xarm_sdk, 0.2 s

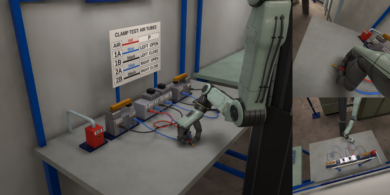R 84 -325 -3, 4 14 -99, 98 -22 0, 2, tips 23 40 128, 24 69 131, 8 52 90, -13 49 80. Base. Camera 776 545 689, -44 -81 -38, -88 48 -2
arm.set_servo_cartesian([83.6, -324.9, -2.9, 179.8, -8.6, 77.2])
arm.set_gripper_position(13)
arm.move_thumb(22.6, 39.9, 128.4)
arm.move_index(24.5, 69.2, 130.8)
arm.move_middle(8.3, 52.4, 89.8)
arm.move_ring(-13.3, 48.6, 79.9)
base.move(0.0, 0.0, 0.0)

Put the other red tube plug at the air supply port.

arm.set_servo_cartesian([83.4, -324.6, -4.5, 179.8, -8.6, 77.2])
arm.set_gripper_position(0)
arm.move_thumb(23.6, 51.9, 122.4)
arm.move_index(26.5, 57.2, 123.8)
arm.move_middle(8.3, 51.4, 85.8)
arm.move_ring(-13.3, 48.7, 75.9)
base.move(-0.1, 0.0, 0.0)
